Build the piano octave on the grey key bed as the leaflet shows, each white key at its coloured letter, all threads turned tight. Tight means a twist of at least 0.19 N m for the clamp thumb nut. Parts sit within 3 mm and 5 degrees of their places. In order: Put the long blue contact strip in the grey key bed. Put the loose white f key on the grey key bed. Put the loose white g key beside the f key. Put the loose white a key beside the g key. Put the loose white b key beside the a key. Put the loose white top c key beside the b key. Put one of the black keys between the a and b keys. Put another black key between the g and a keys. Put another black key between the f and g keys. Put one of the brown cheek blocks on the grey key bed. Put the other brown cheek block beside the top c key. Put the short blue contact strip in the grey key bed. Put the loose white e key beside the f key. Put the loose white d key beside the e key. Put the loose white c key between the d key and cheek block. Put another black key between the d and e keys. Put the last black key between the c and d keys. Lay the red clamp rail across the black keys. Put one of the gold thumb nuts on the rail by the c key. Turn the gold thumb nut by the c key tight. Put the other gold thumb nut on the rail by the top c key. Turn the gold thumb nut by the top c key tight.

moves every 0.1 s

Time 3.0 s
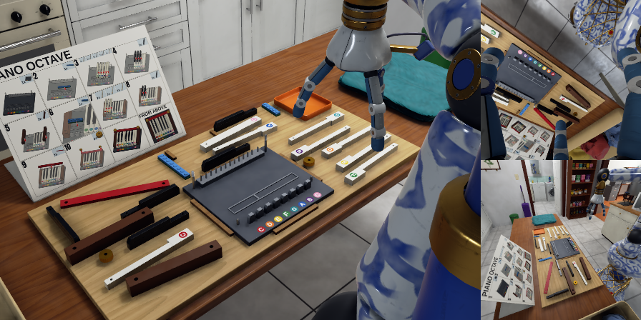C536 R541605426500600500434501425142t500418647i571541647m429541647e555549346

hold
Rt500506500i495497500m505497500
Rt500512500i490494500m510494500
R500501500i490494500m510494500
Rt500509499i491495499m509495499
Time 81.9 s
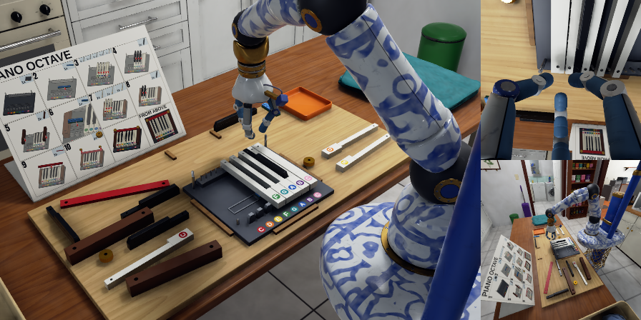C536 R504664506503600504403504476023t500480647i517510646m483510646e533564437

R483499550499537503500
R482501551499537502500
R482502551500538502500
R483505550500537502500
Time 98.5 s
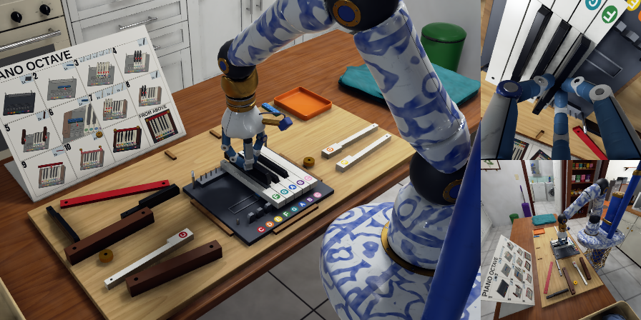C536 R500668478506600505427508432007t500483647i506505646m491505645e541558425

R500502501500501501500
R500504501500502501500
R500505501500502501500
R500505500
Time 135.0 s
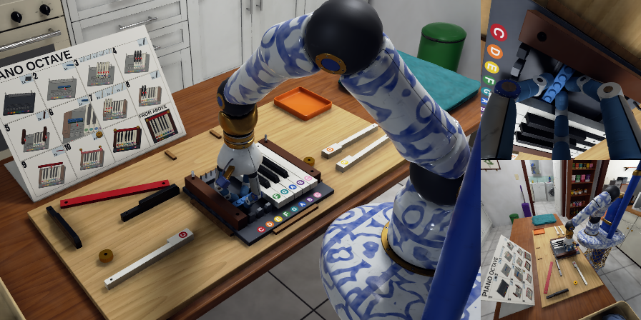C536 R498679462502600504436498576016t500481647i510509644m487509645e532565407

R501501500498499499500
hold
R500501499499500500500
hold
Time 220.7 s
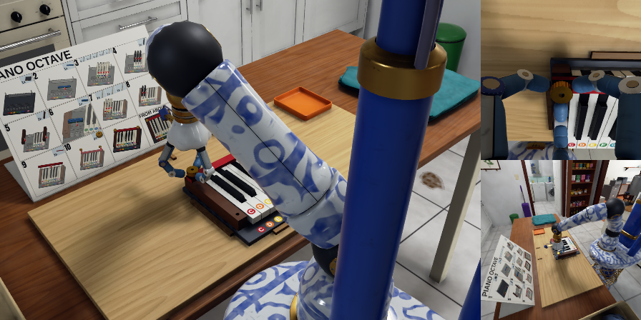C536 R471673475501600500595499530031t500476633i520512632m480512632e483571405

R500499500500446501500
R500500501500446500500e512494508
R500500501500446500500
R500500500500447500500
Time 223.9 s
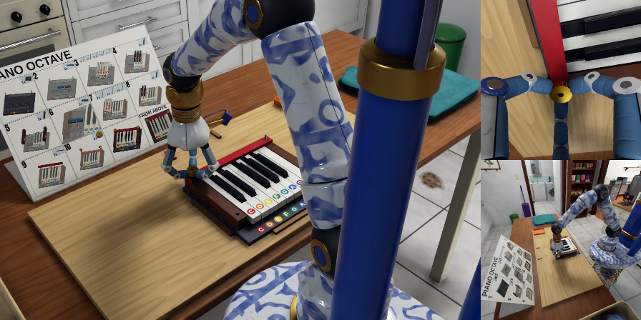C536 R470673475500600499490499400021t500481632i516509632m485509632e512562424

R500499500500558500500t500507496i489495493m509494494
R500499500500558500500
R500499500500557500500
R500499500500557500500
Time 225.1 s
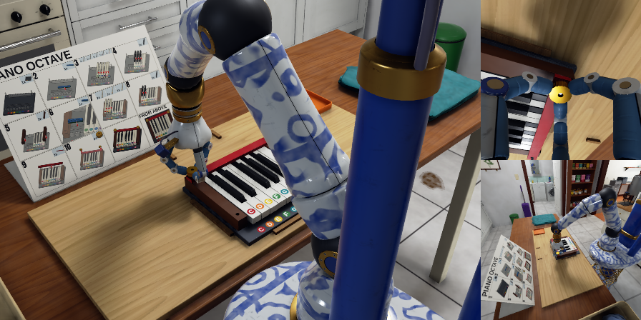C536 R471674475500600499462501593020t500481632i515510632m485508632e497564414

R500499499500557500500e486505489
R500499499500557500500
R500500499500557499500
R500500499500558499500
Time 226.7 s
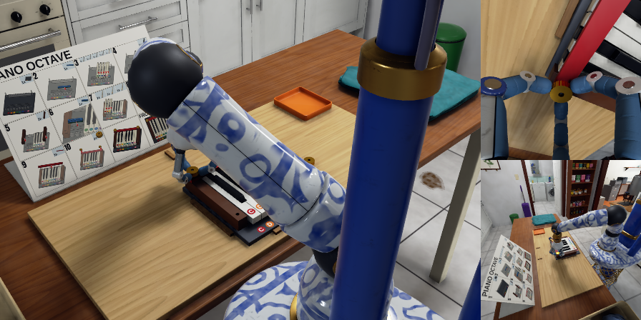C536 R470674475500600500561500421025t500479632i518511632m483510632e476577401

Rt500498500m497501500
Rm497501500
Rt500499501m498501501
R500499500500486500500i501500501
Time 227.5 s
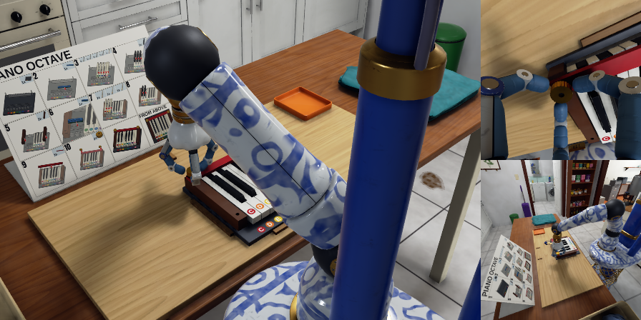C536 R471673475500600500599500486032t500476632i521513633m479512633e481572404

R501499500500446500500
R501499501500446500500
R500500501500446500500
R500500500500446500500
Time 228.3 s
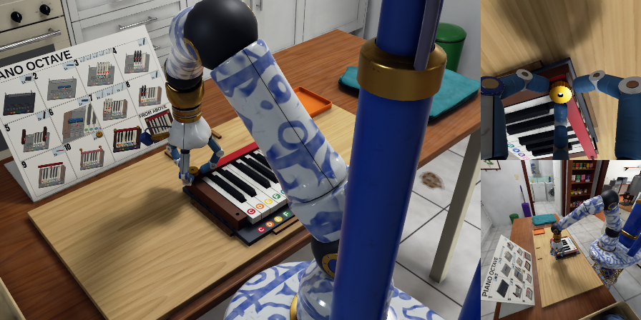C536 R471674475500600500506500600032t500476632i521513633m479512633e493565411

R500500500500447501500
R500500500500447500500
R499499500500446500500
R499499500500447500500
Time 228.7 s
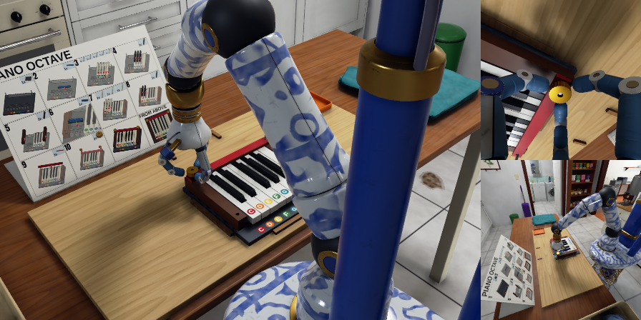C536 R470673475500600500431500572032t500476632i521513633m479512633e499563415

R500500500500447500500
R500500500500447500500
R500500500500447500500
R500500500500446500500e507499506
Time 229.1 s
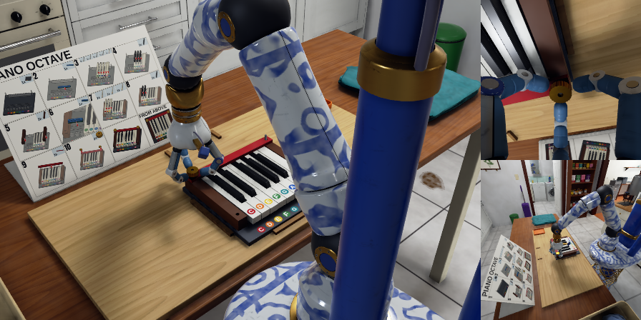C536 R470673475500600500400500509032t500476632i521513633m479512633e504562418

R500500500500446500500
R499500499500447500500
R500500499500447500500
R500499500500447500500
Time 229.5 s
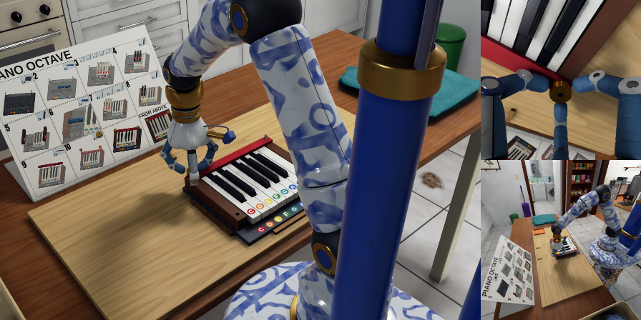C536 R470674475500600500433500426032t500476632i521513633m479512633e508562421

R500499500500447500500t500501500i500499500m501500500
R500500499500447500500t500505500i496497500m504498500
R501500499500447500500
R501500500500446500500t500504500i495497500m504497500
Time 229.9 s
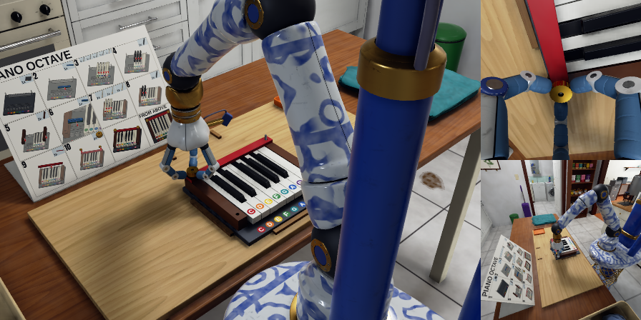C536 R470673475500600500509500400025t500480632i518510633m482510633e513562425

R501500500500446500500t500503500i495497500m504497500
R500500499500461500500t500498500i499500500m504497500
R500500499500483500500t500501499i497498498m503499498
Rt500504497i493495495m507497495
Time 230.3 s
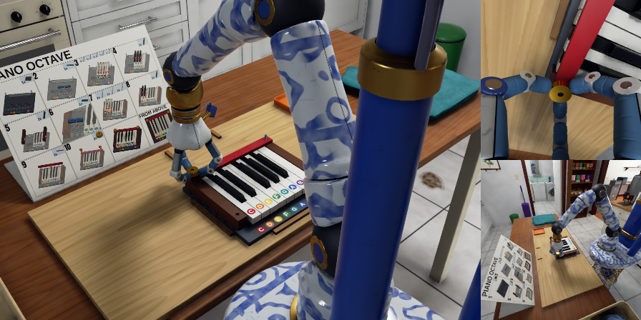C536 R470673475500600500553500415023t500479632i517510633m484508633e517563427

Rt500506497i492494494
hold
R500499500500515500500
R499499501500539500500
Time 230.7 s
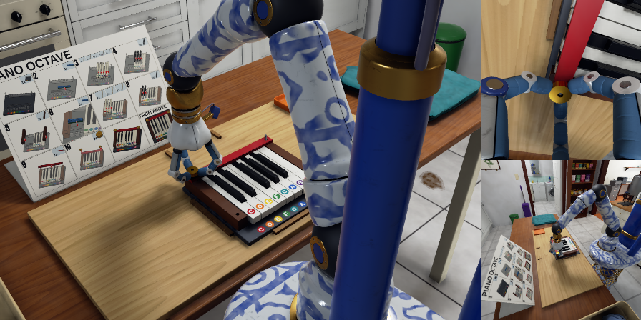C536 R470673475500600500536500407021t500480632i516508632m485509632e516563427

R499499501500554500500t500505497m506497496
R499499501500557500500t500505497i491495494m507496495
R500499501500557500500t500506496i490495493m508495494
R500499501500557500500i489495493m508494494
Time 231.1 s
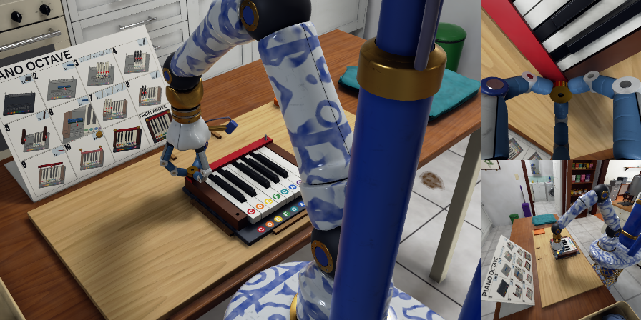C536 R470674475500600499452499412020t500481631i516508632m485509632e512562424

R500499500500558500500
R500499500500558500500
R500499501500557500500
R500499501500558500500
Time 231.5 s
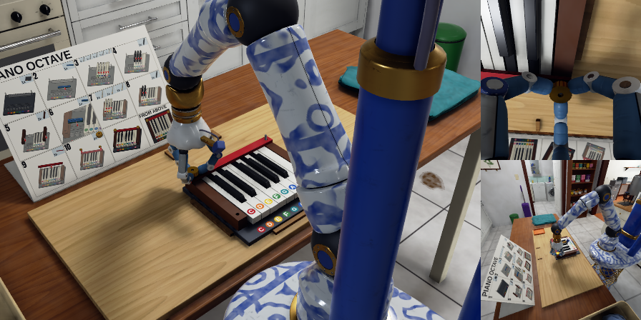C536 R470674475500600500402500481020t500481631i516508632m485508631e507562421

R500499500500558500500e486501490
R501499500500557500500
R501499500500557500500
R501499500499557500500
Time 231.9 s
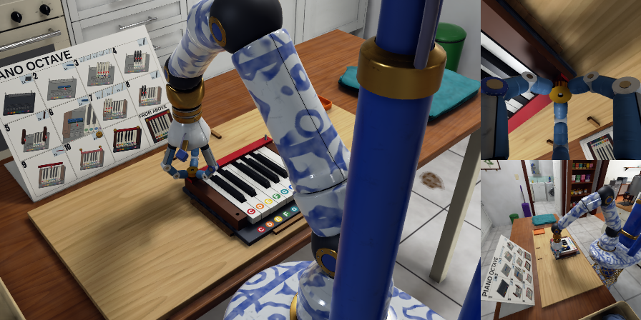C536 R470674475500600500423500564020t500481631i516508632m485508631e502563417

R500499500499558500500
R500499499500557499500
R500499499500558499500
R500499499500557500500e486505489
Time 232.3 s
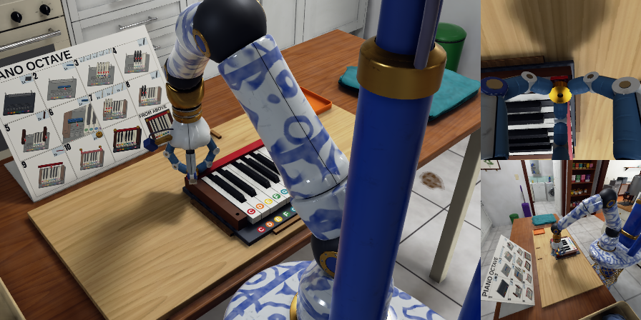C536 R471674475500600499501501600020t500481631i516508632m485508632e496564414

R500499499500557500500
R500499499500558500500
R500499499500558500500
R500499499500558499500
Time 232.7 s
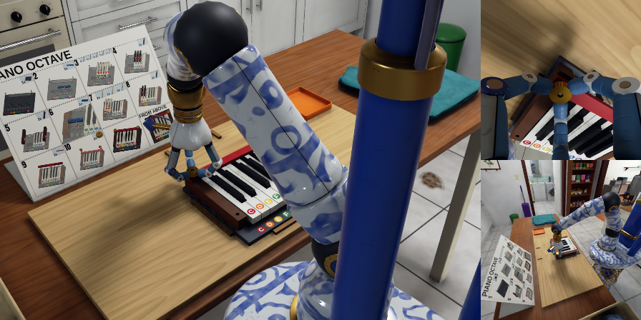C536 R471674475500600499578501563020t500481631i516509632m485508632e490567409

R499499499500557499500
R499499499500557499500
R499499499500557500500e482511488
R499499499500558500500t500506497i490494494m508494495
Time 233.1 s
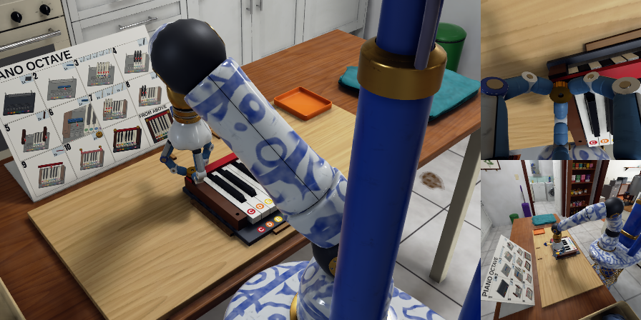C536 R471674475500600499598500480020t500481631i516509632m485508632e483571405

R499499499500558499500t500503499i495497498m504497498
R499500500500557499500t500499500i499500500m500499500
R499500500500542500500i500501500m499501500
R499500500500518500500t500498499i501501499m498501499
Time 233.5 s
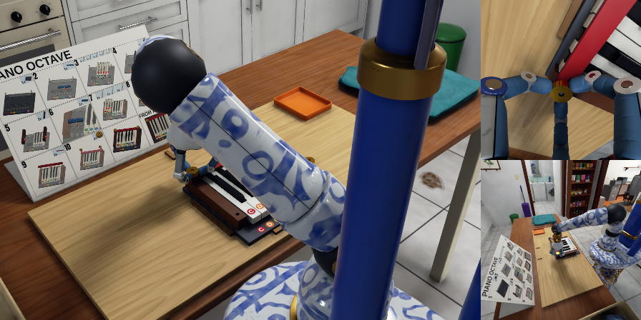C536 R470674475500600500562500421023t500480632i518509633m484509632e477576402

R500500500t500498500i501501499
Rt500496500i502502499m497501500
Rt500498500
Rm498501500
Rm498501500
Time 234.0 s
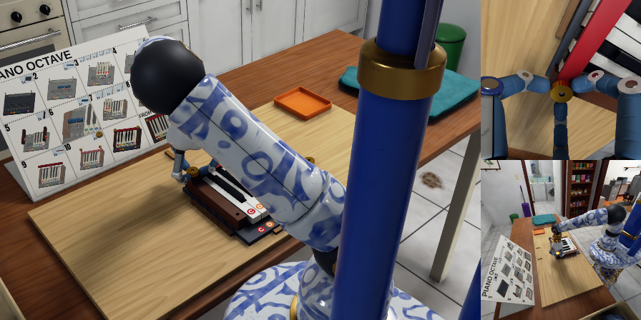C536 R470674475500600500561500421029t500477631i520511632m481510632e476576402

R501500500500486500500t500500501m498501500
R501500500500464500500m498501501
R501499501500451500500t500499501
R501499500500447500500
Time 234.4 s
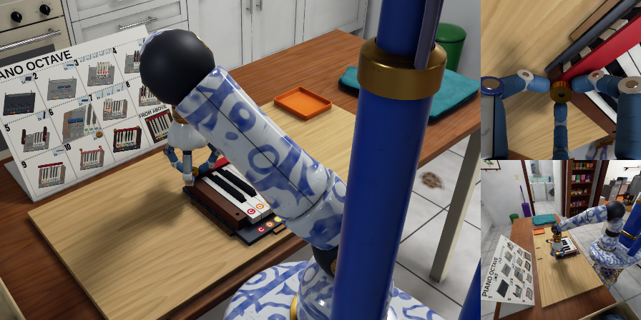C536 R471674475500600499590499456031t500477632i520511632m480511632e480573404

R500500500500447500500
R500500500500446500500e513492507
R501499500500447501500
R501499500500447501500
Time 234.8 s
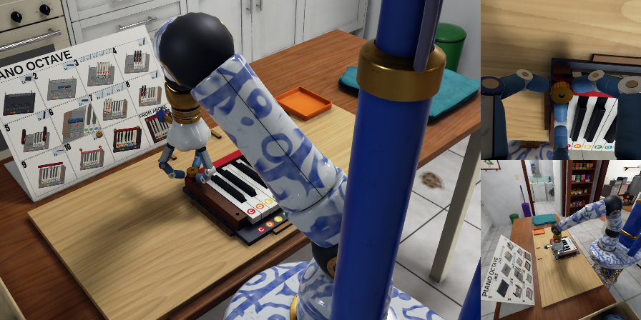C536 R471674475500600500593500536031t500476632i520511632m479511633e487569407

R500500501500446500500
R500500501500446500500
R500499501500446501500
R500499500500446501500
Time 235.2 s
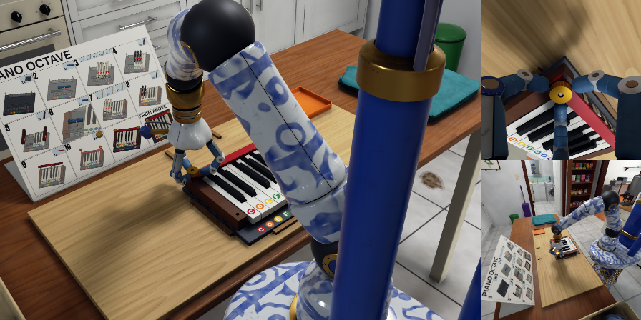C536 R471674475500600500536500593031t500476632i520511632m479511633e493565411

R500500500500447500500
R500500500500447500500e508497507
R499499501500446500500
R499500500500446500500
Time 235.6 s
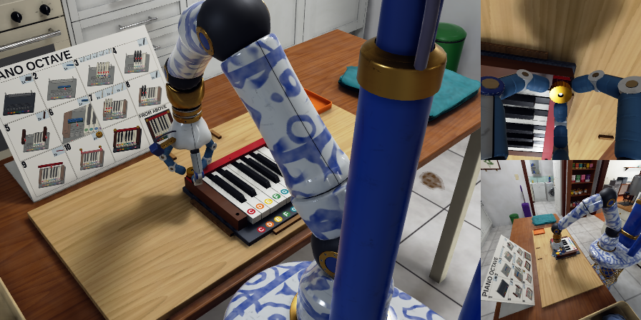C536 R471674475500600500466500594031t500476632i520511632m479511633e498564414

R500500500500447500500
R500500500500447500500
R500500500500446500500
R500499500500446500500
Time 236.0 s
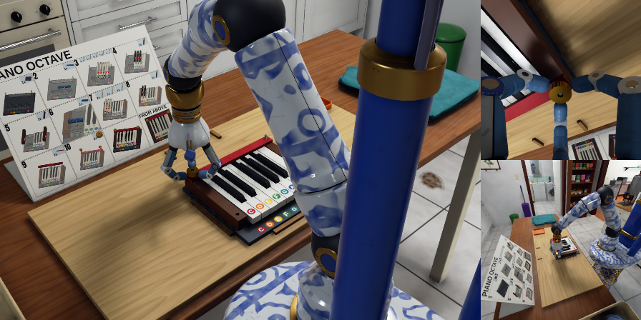C536 R470674475500600500408500539031t500476632i520511632m479511633e503563418

R500499500500446500500
R499500500500446500500
R499500500500447500500
R500500499500447500500
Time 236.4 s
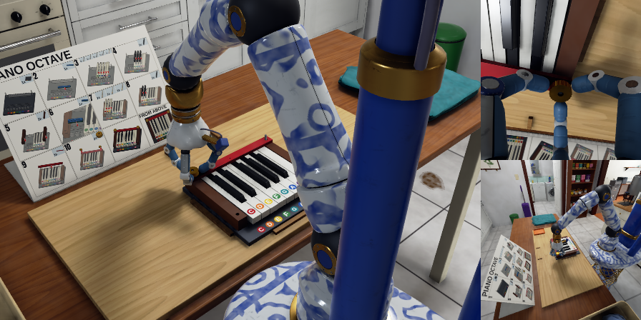C536 R470674475500600500414500450031t500476632i520511632m479511633e508562421

R501500499500446500500
R501500500500446500500t500501500m501500500
R500500500500447500500t500505500i496498500m504498500e507501506
R500500499500447500500
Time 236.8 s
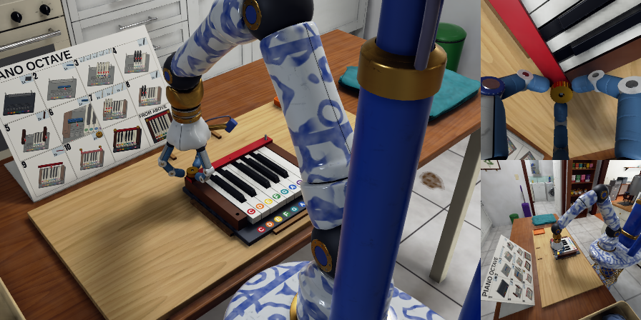C536 R470674475500600500479500402030t500477633i520511632m480511633e513562424

R500500499500447500500t500505500m504498500
R501500500500446500500t500501500i501500500m504498500
R500500500500461500500t500498500m504498500
R500499499500483500500t500501498i497498498m503498498
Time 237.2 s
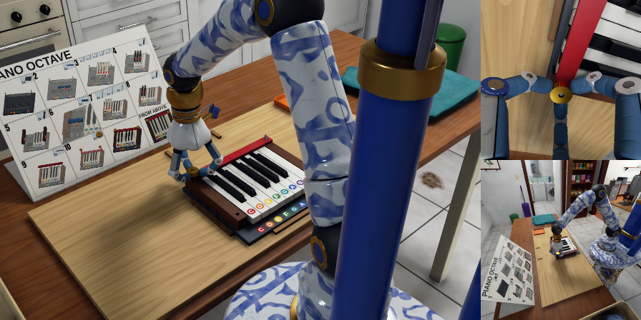C536 R470674475500600500549500413024t500480633i518511633m484509633e517563427

Rt500507496i490494494m508496494
Rt500509495i487492492m511495492
Rt500507497i490494494m509496494
R500499500500516500500t500507496i490493493m510495493
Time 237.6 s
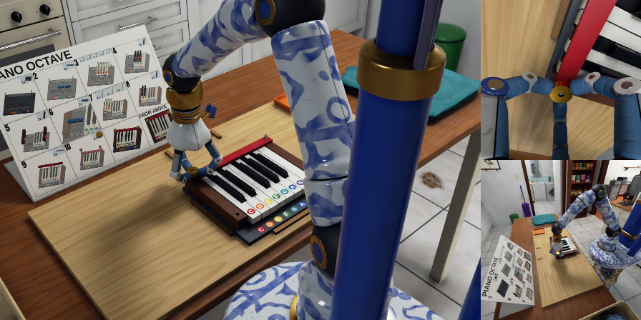C536 R470674475500600500552500415020t500481632i516510632m485507632e517563427

R500499501500539500500
R500499501500553500500i489493493m511495493
R500499500500557500500t500508495i487492492m512494492
R500499500500558500500t500510494i486492490m513493490
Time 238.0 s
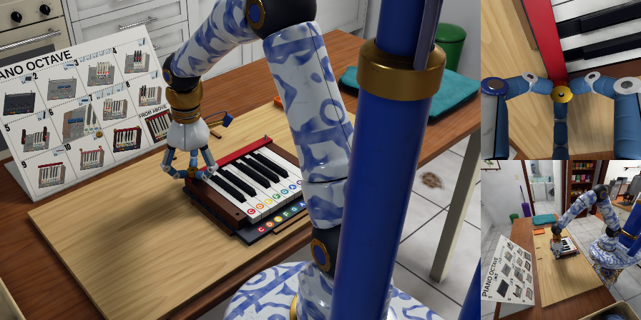C536 R470674475500600500484500401020t500481632i516509632m486508631e513562425

R500499500500558500500i485491490m514493490
R500499500500557500500
R500499500500557500500
R501499500500558500500
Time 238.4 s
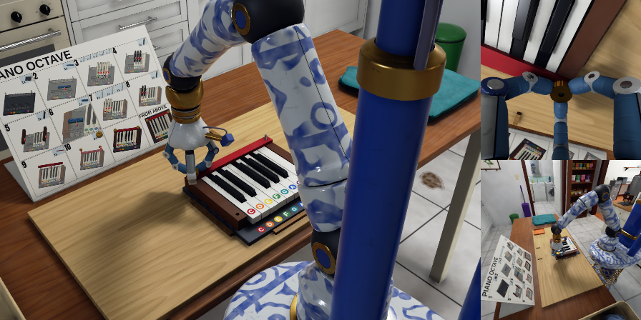C536 R470674475500600500413500450020t500481632i517509632m486508631e509562422

R501499500500558500500
R500499500500557500500
R500499500500557500500i484493490m512491491
R500499499500558500500
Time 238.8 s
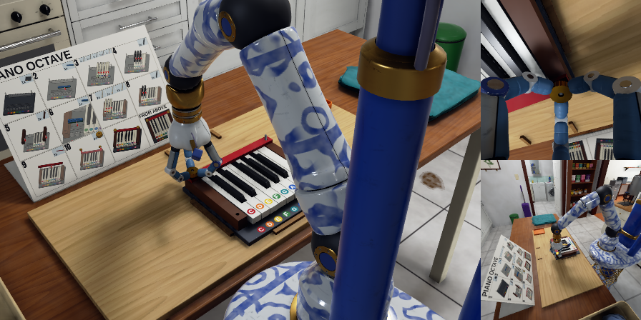C536 R470674475500600500403500525020t500482632i517508632m486508631e504563419

R500499499500558500500
R500499500500558500500e486503490
R500499500500557500500
R500499499500557500500
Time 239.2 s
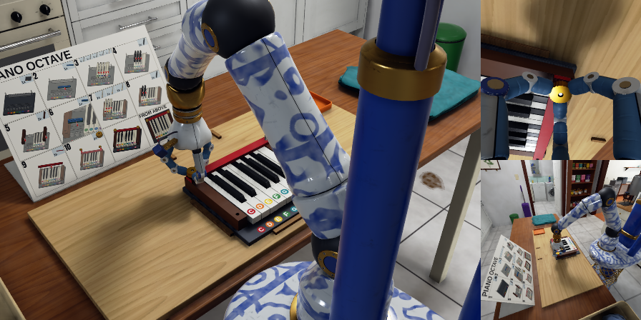C536 R471674475500600500467500595020t500481632i516509632m485507632e498564415

R500499499500558500500
R500499499500558499500
R500499499500558499500
R499500499500557500500
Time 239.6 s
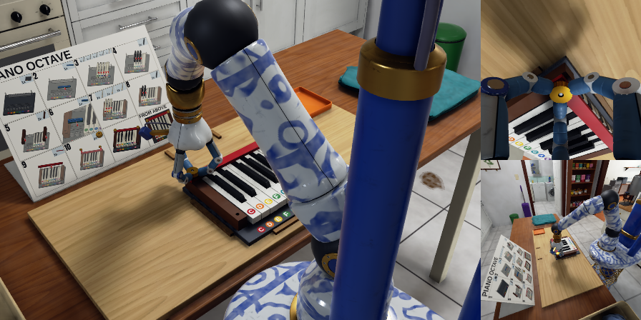C536 R471674475500600499553500585020t500482632i516509632m485507632e493566411

R499500499500558500500e484508489
R499499500500558500500
R499499500500557500500
R499500499500557499500
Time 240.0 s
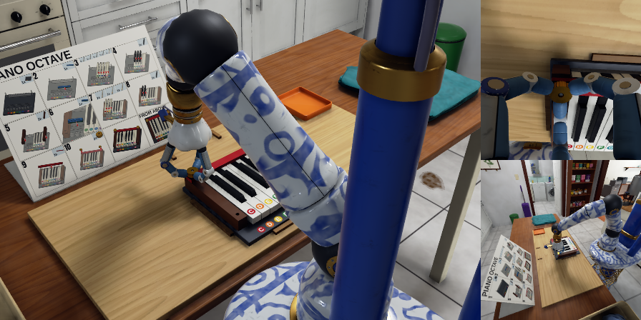C536 R471674475499600500599501513020t500482632i515510632m485507632e486569407

R499500500500557499500i486492490
R499499500500558500500t500505497i493496496m507496496
R499500500500558500500t500499500i500499500m501500500e482514490
R499500500500543499500i501500500m499500500
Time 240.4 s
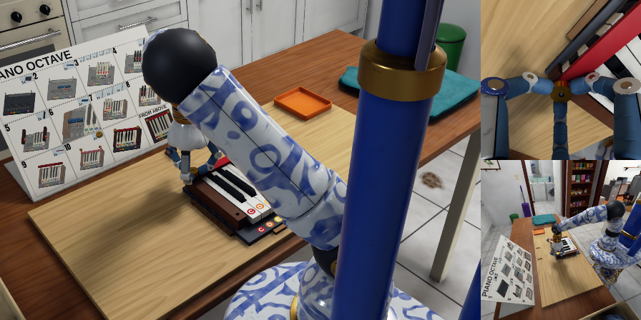C536 R470674475500600500573500432021t500481632i517510632m485508632e479574403

R500500500500518499500t500498500m498500500
Rt500498499i500501499m498500499
R501500500500500500500t500496500i501502499m497501500
R500500500i502502499m497502500
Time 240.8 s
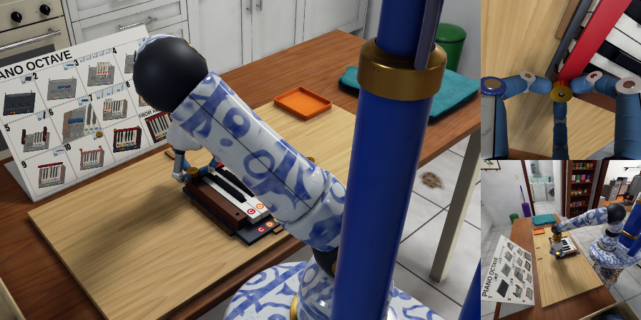C536 R470674475500600500561500421026t500478631i518511632m483509632e477575402

Rt500498500
Ri501501500m497502500
R500500500500497500500t500500501i501500501m498502500
R501500500500480500500
